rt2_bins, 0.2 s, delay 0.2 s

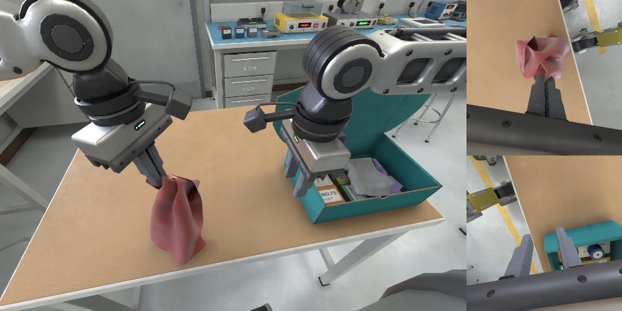R 292 -197 172, -1 0 -100, 99 -12 -1, 34. L 350 37 204, -8 -9 -99, -77 64 0, 2. Base. Head -17 46. Camera 117 -24 465, 67 -21 -72, -30 -96 0

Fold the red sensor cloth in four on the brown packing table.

0 128 128 128 128 128 128 177 142 127 121 128 128 128 255 128 128 128 128 128
